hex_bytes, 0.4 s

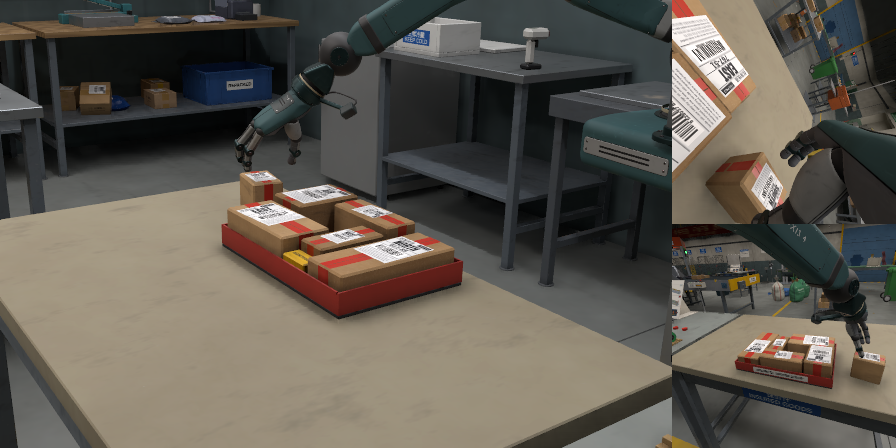R -117 381 1492, -14 92 36, -91 1 -40, 71, tips 15 4 124, 21 90 125, 4 90 125. Base. Camera 1358, 0 32 95, 100 -1 0

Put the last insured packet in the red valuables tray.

73285985C8197F181D421800800800800800800800800800800800800
